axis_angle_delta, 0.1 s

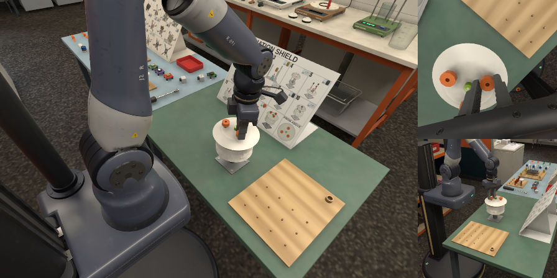R 392 -29 180, 0 0 -100, -59 -81 0, 23. Base. Camera 11 -330 644, 45 52 -72, 77 -64 2

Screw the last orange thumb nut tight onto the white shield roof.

position: -0.1 0.0 0.0; rotation: 0.00 0.00 -1.00 23.0; gripper: 1.3
base: 0.0 0.0 0.0
